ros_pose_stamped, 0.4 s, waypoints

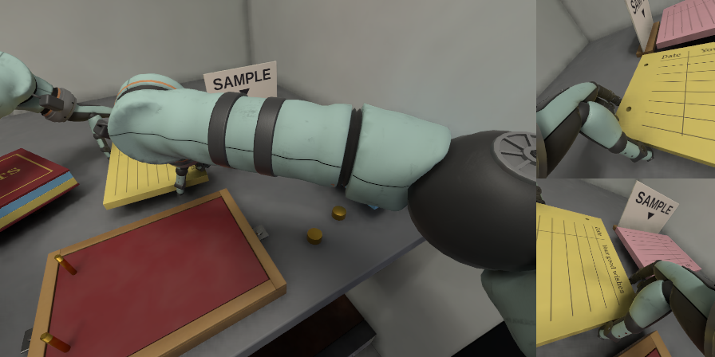R 631 191 36, 9 30 -95, 96 -29 0, 48, tips 13 -2 104, 13 80 105, 5 36 62. L 734 393 35, -8 -30 -95, -97 26 0, 48, tips 13 2 105, 12 -81 106, 5 -36 62. Base. Head 6 16. Camera 300 12 306, 77 10 -63, 10 -99 -4
right_pose: {position: {x: 0.6307, y: 0.1908, z: 0.0363}, orientation: {x: -0.793, y: -0.589, z: -0.125, w: 0.094}}
right_gripper: {position: 0.0476}
right_thumb: {thumb_x: 0.0128, thumb_y: -0.0020, thumb_z: 0.1043}
right_index: {index_x: 0.0130, index_y: 0.0802, index_z: 0.1052}
right_middle: {middle_x: 0.0054, middle_y: 0.0362, middle_z: 0.0620}
left_pose: {position: {x: 0.7342, y: 0.3927, z: 0.0350}, orientation: {x: 0.601, y: -0.784, z: 0.094, w: 0.123}}
left_gripper: {position: 0.0482}
left_thumb: {thumb_x: 0.0129, thumb_y: 0.0022, thumb_z: 0.1048}
left_index: {index_x: 0.0124, index_y: -0.0811, index_z: 0.1055}
left_middle: {middle_x: 0.0048, middle_y: -0.0362, middle_z: 0.0619}
base: {forward: 0.0000, left: 0.0000, turn_left: 0.000}
head: {pan: 0.106, tilt: 0.280}

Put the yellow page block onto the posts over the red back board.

right_pose: {position: {x: 0.6339, y: 0.2017, z: 0.0358}, orientation: {x: -0.793, y: -0.589, z: -0.126, w: 0.094}}
right_gripper: {position: 0.0369}
right_thumb: {thumb_x: 0.0129, thumb_y: -0.0019, thumb_z: 0.1044}
right_index: {index_x: 0.0131, index_y: 0.0803, index_z: 0.1052}
right_middle: {middle_x: 0.0054, middle_y: 0.0362, middle_z: 0.0621}
left_pose: {position: {x: 0.7304, y: 0.3823, z: 0.0348}, orientation: {x: 0.600, y: -0.784, z: 0.095, w: 0.124}}
left_gripper: {position: 0.0344}
left_thumb: {thumb_x: 0.0136, thumb_y: -0.0042, thumb_z: 0.1056}
left_index: {index_x: 0.0134, index_y: -0.0724, index_z: 0.1065}
left_middle: {middle_x: 0.0058, middle_y: -0.0362, middle_z: 0.0600}
base: {forward: 0.0000, left: -0.0002, turn_left: 0.000}
head: {pan: 0.108, tilt: 0.283}
